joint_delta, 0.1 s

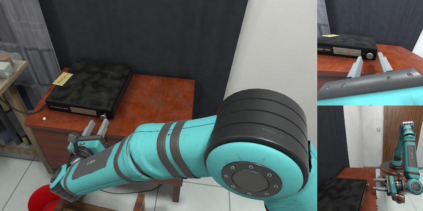R joints 13 39 97 -98 83 -62, 854 -403 695, -4 -100 0, -94 4 34, 46. Camera 566 134 1337, 11 -71 -69, -99 -15 0

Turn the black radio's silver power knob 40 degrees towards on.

R503501500498498501500
